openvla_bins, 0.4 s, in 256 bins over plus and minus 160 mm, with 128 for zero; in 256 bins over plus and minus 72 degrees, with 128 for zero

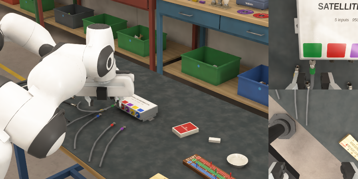R -99 44 1517, 3 84 54, 100 1 -8, 80. L -91 36 1987, 18 82 54, 65 31 -69, 21. Camera 968, -3 -90 -44

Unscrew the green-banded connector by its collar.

128 128 128 128 128 128 255 130 146 140 129 129 128 67
